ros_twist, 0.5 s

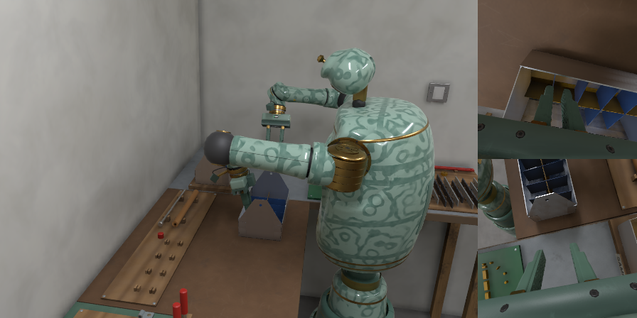R 403 -314 191, -9 47 -88, 99 17 -1, 38. L 388 17 79, -28 -5 -96, 17 -98 0, 14. Base. Camera -59 1295 786, 33 -87 -37, -93 -36 1

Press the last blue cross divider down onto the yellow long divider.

right_twist: {linear: {x: 0.000, y: 0.000, z: 0.000}, angular: {x: 0.00, y: 0.00, z: 0.00}}
right_gripper: {position: 0.038}
left_twist: {linear: {x: 0.008, y: 0.011, z: -0.013}, angular: {x: -0.05, y: 0.21, z: -0.01}}
left_gripper: {position: 0.014}
cmd_vel: {linear: {x: 0.000, y: 0.000}, angular: {z: 0.000}}
